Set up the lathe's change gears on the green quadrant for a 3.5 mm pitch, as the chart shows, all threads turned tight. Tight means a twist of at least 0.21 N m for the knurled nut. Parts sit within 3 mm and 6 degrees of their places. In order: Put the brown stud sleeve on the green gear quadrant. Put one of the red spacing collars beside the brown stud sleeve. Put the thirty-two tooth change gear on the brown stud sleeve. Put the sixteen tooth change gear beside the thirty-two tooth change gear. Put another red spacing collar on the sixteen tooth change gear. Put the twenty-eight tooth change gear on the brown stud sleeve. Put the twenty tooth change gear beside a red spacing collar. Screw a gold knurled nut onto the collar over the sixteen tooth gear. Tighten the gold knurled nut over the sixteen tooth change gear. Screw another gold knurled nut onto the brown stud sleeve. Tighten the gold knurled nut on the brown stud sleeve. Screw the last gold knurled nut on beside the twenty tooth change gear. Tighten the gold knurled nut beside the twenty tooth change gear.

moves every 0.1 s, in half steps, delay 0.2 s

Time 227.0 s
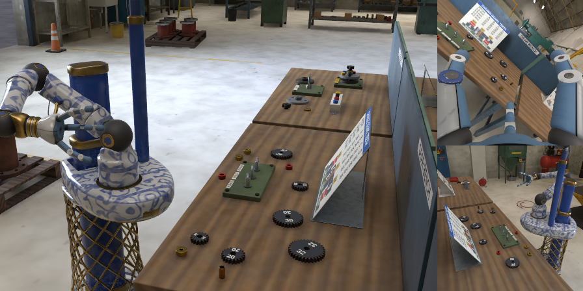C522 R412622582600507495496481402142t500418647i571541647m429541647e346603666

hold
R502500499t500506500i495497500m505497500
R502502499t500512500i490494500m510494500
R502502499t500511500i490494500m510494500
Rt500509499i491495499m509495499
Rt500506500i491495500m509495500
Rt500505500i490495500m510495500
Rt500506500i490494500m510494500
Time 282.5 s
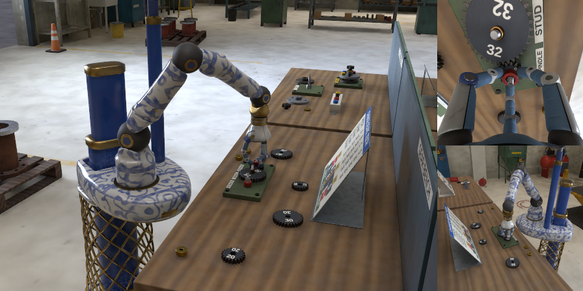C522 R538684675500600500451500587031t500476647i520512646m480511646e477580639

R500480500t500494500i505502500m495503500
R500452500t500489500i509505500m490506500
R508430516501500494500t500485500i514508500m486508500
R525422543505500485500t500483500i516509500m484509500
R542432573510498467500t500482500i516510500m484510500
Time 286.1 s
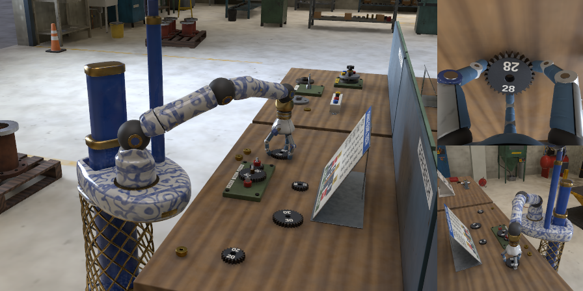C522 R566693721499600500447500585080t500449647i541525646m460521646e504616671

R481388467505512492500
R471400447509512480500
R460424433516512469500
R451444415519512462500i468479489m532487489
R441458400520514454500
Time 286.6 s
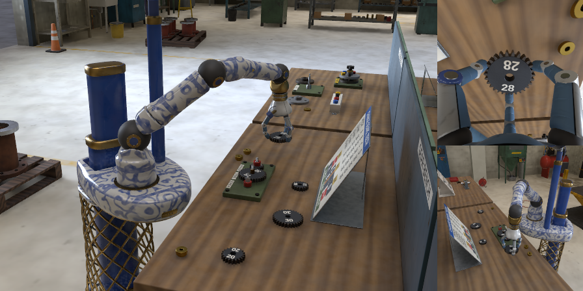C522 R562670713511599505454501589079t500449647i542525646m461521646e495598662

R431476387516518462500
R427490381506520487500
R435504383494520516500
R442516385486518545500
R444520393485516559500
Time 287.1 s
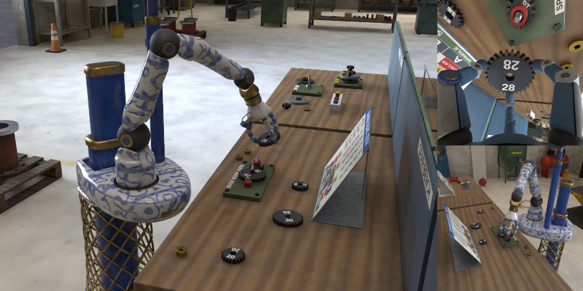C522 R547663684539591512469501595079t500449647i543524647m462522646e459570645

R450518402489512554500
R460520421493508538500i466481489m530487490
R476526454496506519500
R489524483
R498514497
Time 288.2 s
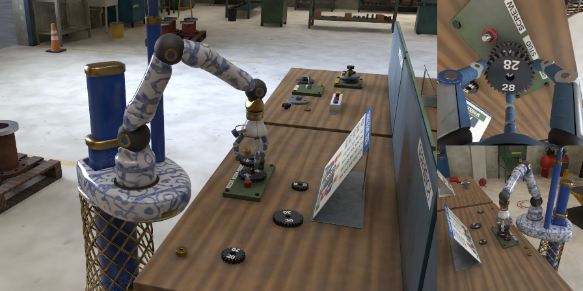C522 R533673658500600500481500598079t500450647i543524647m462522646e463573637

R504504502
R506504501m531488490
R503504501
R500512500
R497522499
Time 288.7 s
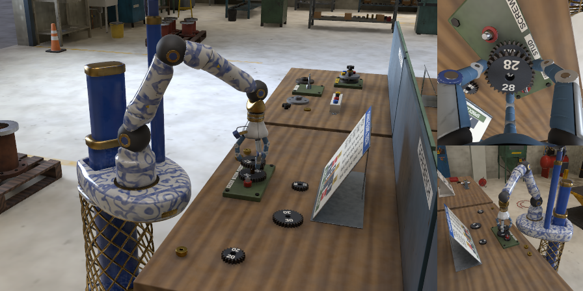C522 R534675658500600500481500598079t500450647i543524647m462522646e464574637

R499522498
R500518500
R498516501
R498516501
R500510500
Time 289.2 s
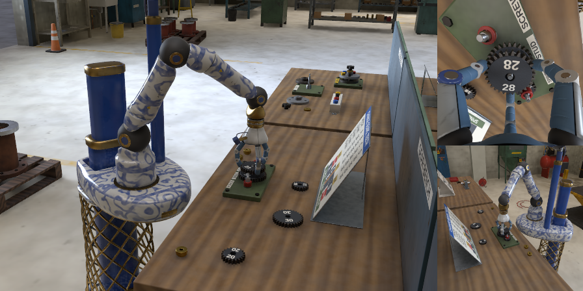C522 R533681658500600500481500598079t500450647i543524647m463522646e467575636

R500504500
hold
hold
Rt501521496i469483491m526488492
R500500500500498500500t500510499i485492498m513495498
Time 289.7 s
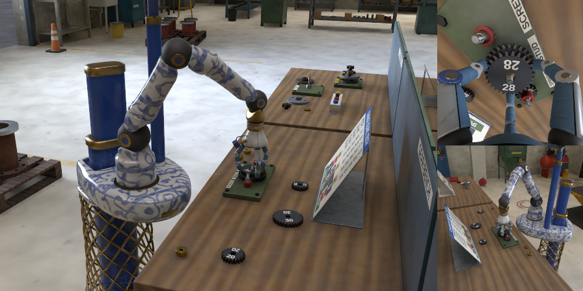C522 R533683658500600500481500598079t500450647i543524647m463522646e469576635

Rt500499500i500500501m500500501
R499498498500502500500i501500500m499500500
Rt500499500i501500500m499500499
Rt500498500i501500500m499501499
R500500500t500497500i502501500m498502500
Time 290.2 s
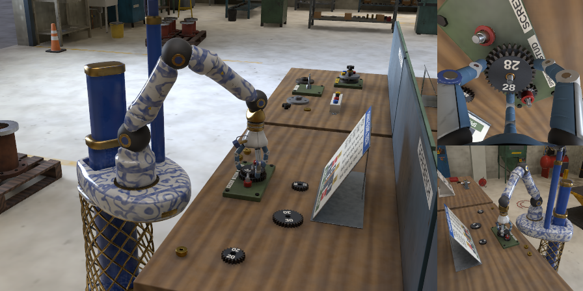C522 R533683658500600500481500598084t500448647i546526647m460523647e469576635

Rt500493500i506503500m490506500
Rt500495500i506504499
R498480501t500499500i502502500m493503500
R497452499t500503500m501499500
R494434480501504494500t500507500i494497500m505497500
R489428450502510489500i491495500
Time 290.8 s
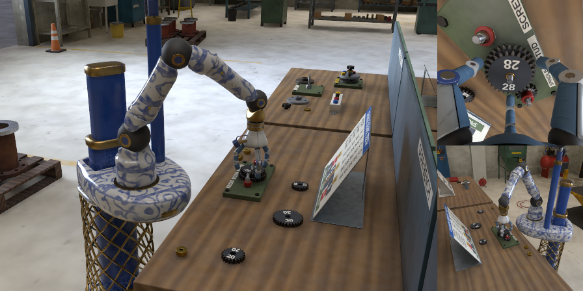C522 R533682658500600500481500598100t500442647i551529647m451529646e468575636

R481438417501516471500i496498500m505497500
R476460395498518452500t500501500i496498500
R471476383492522450500i497499500
R473484375490526461500i499499500
R476490373491526478500t500508499i491495499m509494499
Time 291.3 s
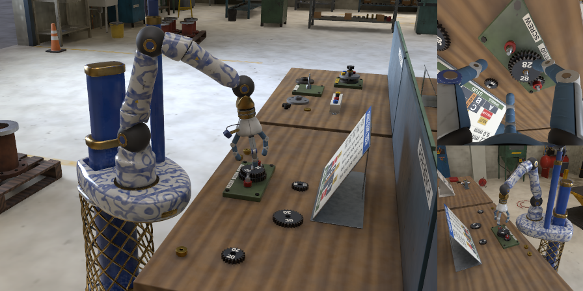C522 R531666642521598499492503600086t500448647i544526647m457525646e445567642

R477496375493528493500t500503500i499499500m501499500
R477500375494530499500t500502500
R477500375496530500500
R477500375496530500500
R477500375497530502500
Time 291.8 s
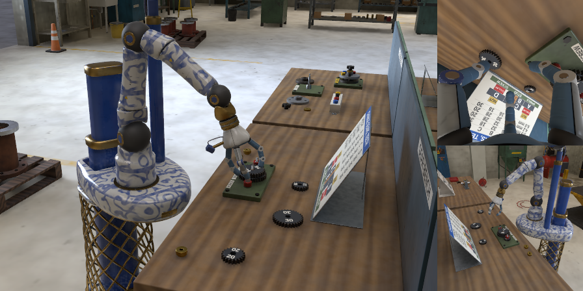C522 R525664607538591484518509598077t500452646i540523647m460523646e437565646

R479500374498530501500
R479500374498530501500
R479506374509528511500
R482514374524526527500
R483528376535524537500
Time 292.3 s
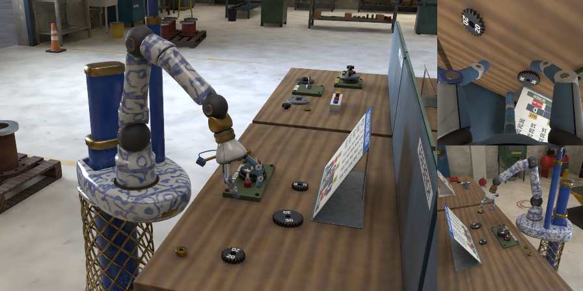C522 R519663573532591474544511589079t500452646i541524647m459524646e442567633

R485540384538522537500
R487558409529518527500
R492574439516514514500
R494570468506510506500
R499552487499508503500
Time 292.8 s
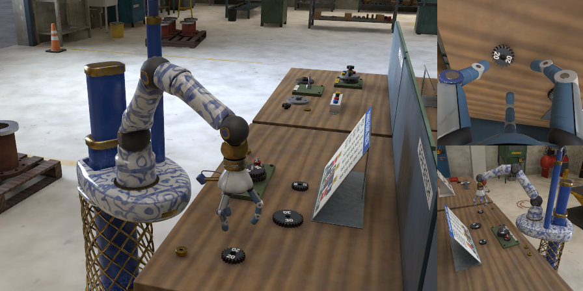C522 R514672543503600498560500580079t500452646i541524647m459524646e458586601

R501532497497504499500
R501514502
hold
hold
R500518500500488500500t500501500i499499500m501500500
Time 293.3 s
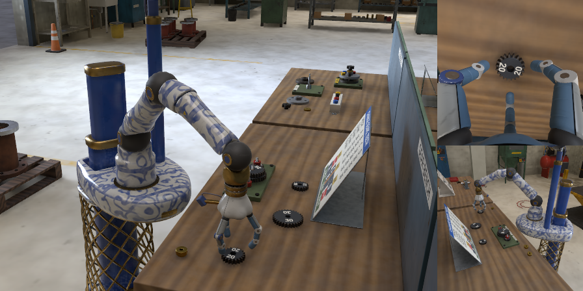C522 R513684539500600500564500577079t500452646i541524647m459524646e461593595

R498534501500478500500t500503500i496498500m504498500
R498540501500484500500t500512498i485491497m515491497
R501534502t500504500i496498500m504498500
R501524502t500507500i495497500m505497500
R500512500t500505501i501501501m498501501
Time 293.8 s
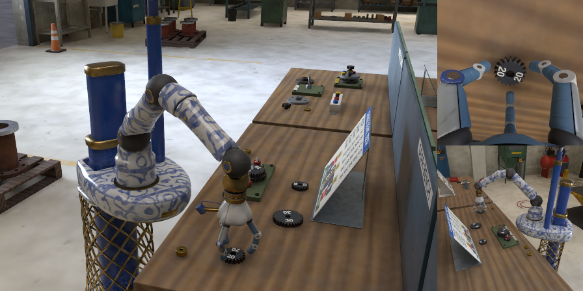C522 R513690539500600500556500583069t500456646i537521646m464521646e461594593

R497506499t500504501m499500501
R498504501t500506499i490494498m510494498
Rt500516495i477486492m524486492
Rt500525490i467480484m534481484
hold
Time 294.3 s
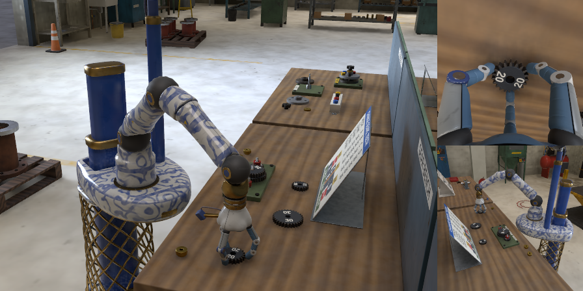C522 R513694539500600500556500583061t500462647i533520646m466520646e462596592

Rt500525490i472481485m528482486
R500496500m527481487
R500470500t500524491i473481486
R501438502500498500500
R502408518499496498500
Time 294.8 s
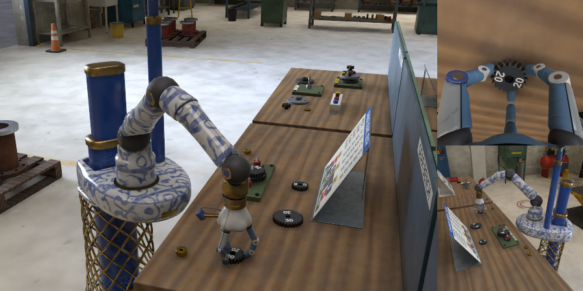C522 R513694539500600500556500583055t500463646i529519646m471519645e462596592

R504394540494494494500
R508402573479492482500t500525491i473481486m526480486
R512422601467490471500
R513450622463490464500
R514472631469490463500
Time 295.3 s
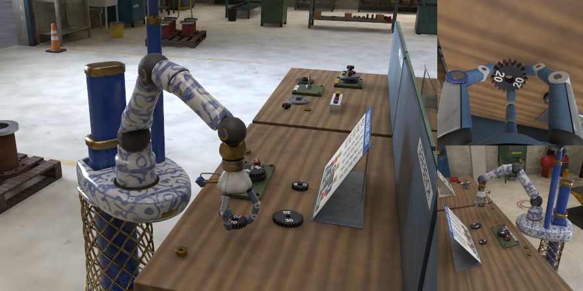C522 R515670550510599489552504585055t500462646i529518646m471519645e455582605

R515488635484488475500
R516496634500486488500i474480486m525480486
R520502632510486496500
R521500631512486500500
R522500635513486501500
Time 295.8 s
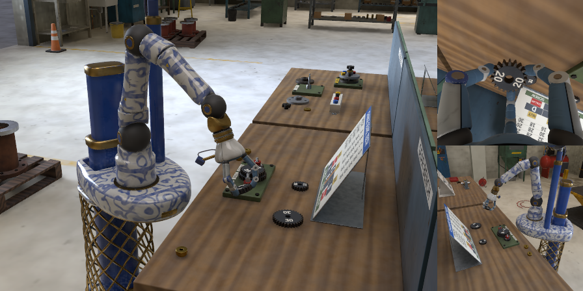C522 R520665585534591475544508589055t500462646i529518646m471518645e440566638

R522502633516486506500i474480486m524479487
R524510631522486527500
R526516628526488548500
R526516616520492551500
R522516602512494542500
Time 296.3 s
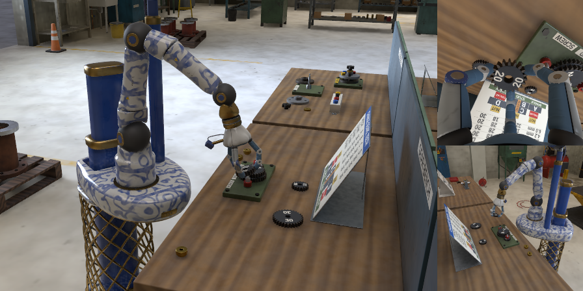C522 R524667621525597492533500594055t500462646i529518645m471518645e439566645

R512522568506494525500
R508528531i475480487
R503520508
R499508503
R499500498
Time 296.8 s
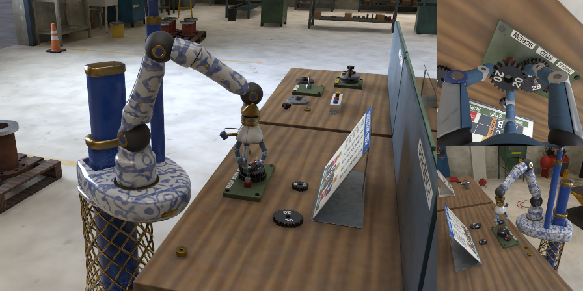C522 R528673640499600500528501596055t500462646i529517645m471517645e456571634

hold
Ri476479487m524479487
R500498500
hold
R501504502
R503510501
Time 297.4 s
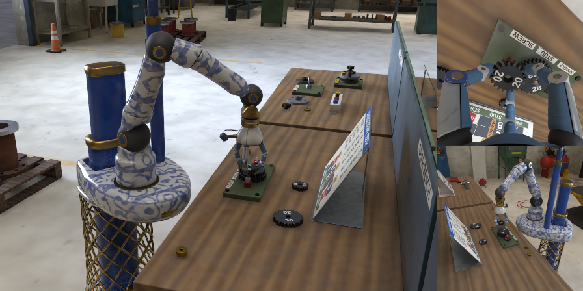C522 R528674640500600500528500596055t500461646i529517645m471517645e457571634

R502518499
R500524500i477479488m523480488
R498524501
R498520501
R500516500
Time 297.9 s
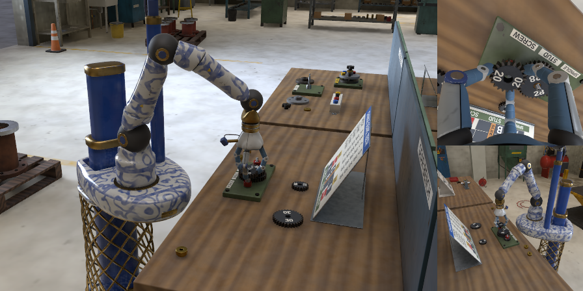C522 R528678640500600500528500596055t500461646i529517646m471517645e459572633

R500512500
R501512497
R501512497
R501510497i477479488m522479488
hold
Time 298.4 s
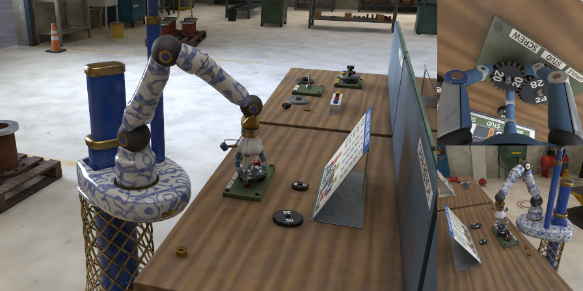C522 R528683641500600500528500596055t500461646i529517646m471517645e461573631

hold
R501500497
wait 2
Rt500514496i488489495m512490495
R501500497500498500500t500499500i499500500m501500500
Ri501500500m499500500
R499500498500502500500t500499500i501500500m499500500
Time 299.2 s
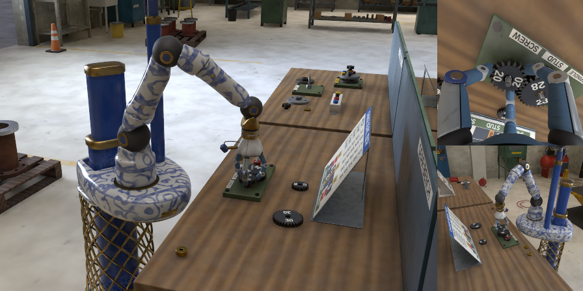C522 R528684641500600500528500596056t500460646i530517646m471517645e462574631

Rt500499500i501500500m498500500
Rt500498500i501500500m498500500
Rt500494500i507504500m492503500
Ri509505500m491504500
Rt500497500i507504500m493503501
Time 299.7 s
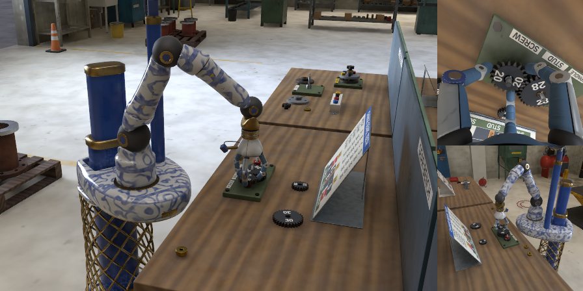C522 R528684640500600500529500596062t500457646i533519646m468519646e462574631

Rt500501500i499500500m500500501
R500478500t500507501i492495501m507496501
R500450500t500512500i490494500m510494500
R496430524500490493500t500512500i491495500m509495500
R494426558500476486500t500505500i495497500m505497500
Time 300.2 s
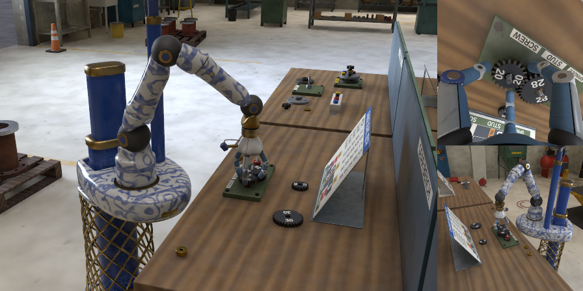C522 R528681640500600500529500596067t500457647i535520647m465520647e461573631

R491440591500466469500t500505500m503498500
R488466612501460452500i495497499m505497499
R486484623502454451500t500501500i499500500m501500500
R486492627501448461500t500501500
R490500630498444489500
